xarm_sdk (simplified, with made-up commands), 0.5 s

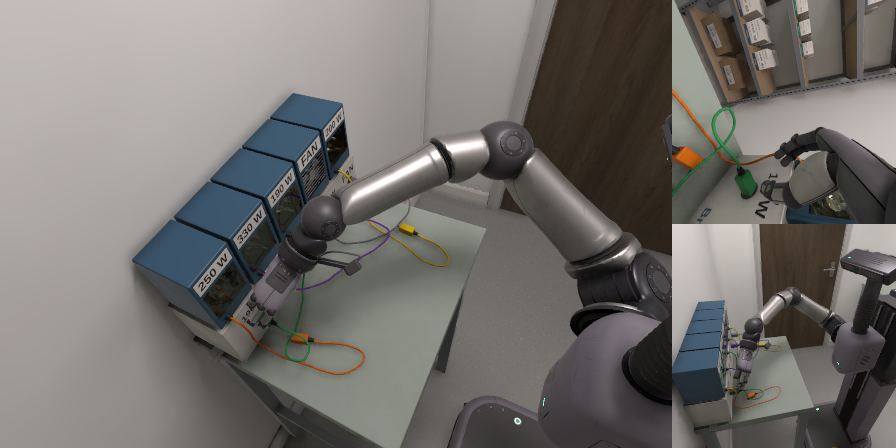R 574 97 976, 47 12 -87, 1 99 14, 29, tips 13 19 104, 20 60 105, 6 60 105, -8 34 55. Base. Camera 248 286 1579, 39 -51 -77, -87 -47 -13
arm.set_servo_cartesian([573.7, 96.7, 976.1, 170.7, 27.6, 175.0])
arm.set_gripper_position(305)
arm.move_thumb(13.0, 18.5, 104.3)
arm.move_index(19.9, 60.0, 105.4)
arm.move_middle(5.5, 60.0, 105.1)
arm.move_ring(-8.3, 34.0, 55.1)
base.move(0.0, 0.0, 0.0)

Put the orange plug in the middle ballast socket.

arm.set_servo_cartesian([503.1, 78.1, 958.8, 171.3, 27.8, 187.1])
arm.set_gripper_position(308)
arm.move_thumb(12.8, 18.5, 104.3)
arm.move_index(20.3, 60.5, 105.3)
arm.move_middle(6.0, 60.8, 105.3)
arm.move_ring(-8.3, 34.0, 55.2)
base.move(0.1, -0.1, 0.0)
